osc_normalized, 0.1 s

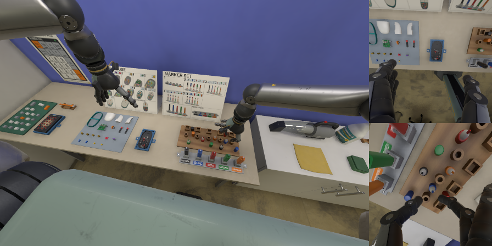R 521 -162 95, -1 -1 -100, 77 63 -1, 30, tips 0 -25 145, 23 101 131, 0 23 147, -23 102 129. L 447 379 329, 0 0 -100, 0 -100 0, 126, tips 0 76 145, 23 -74 147, 0 -74 147, -23 -74 147. Base. Camera 127 17 711, 57 12 -81, 21 -98 0

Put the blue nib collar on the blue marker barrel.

[0.006, 0.001, -0.025, 0.000, 0.000, -0.014, 0.52, 0.000, 0.000, 0.000, 0.000, 0.000, 0.000, 0.000, 0.000, 0.000, 0.000, 0.000, 0.000, 0.000, 0.000, 0.000, 0.000, 0.000, 0.000, -1.00, 0.000, 0.000, 0.000, 0.000, 0.000, 0.000, 0.000, 0.000, 0.000, 0.000, 0.000, 0.000, 0.000, 0.000, 0.000]
